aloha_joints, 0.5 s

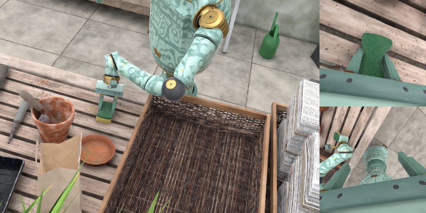R joints 139 17 -100 81 -95 122 -158, 471 -62 437, 0 0 -100, 0 -100 0, 110. L joints 64 28 -80 100 79 -131 -11, 502 185 24, 30 40 -86, 81 -59 1, 42. Torso joints 280. Camera 1095 1273 1217, -46 -58 -67, -85 51 15
[1.115, 0.488, -1.404, 1.746, 1.386, -2.280, -0.192, 0.39, 2.423, 0.291, -1.742, 1.408, -1.664, 2.122, -2.765, 1.00, 0.280]

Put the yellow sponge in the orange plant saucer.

[1.084, 0.600, -1.415, 1.875, 1.394, -2.294, -0.153, 0.37, 2.424, 0.289, -1.742, 1.406, -1.664, 2.123, -2.765, 1.00, 0.280]
